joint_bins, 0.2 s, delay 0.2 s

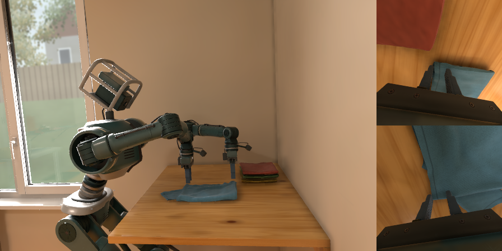R joints 106 -7 -107 90 -74 71 -88, 355 115 41, 0 1 -100, 0 -100 -1, 33. L joints 89 28 -90 70 97 -82 -138, 572 135 49, 1 -18 -98, 1 -98 18, 29. Torso joints 266. Base. Camera 579 -1209 451, -16 98 -11, 99 15 -6

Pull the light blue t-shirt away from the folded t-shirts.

126 128 127 128 127 127 129 77 127 128 128 128 127 129 128 67 128 128 128 128
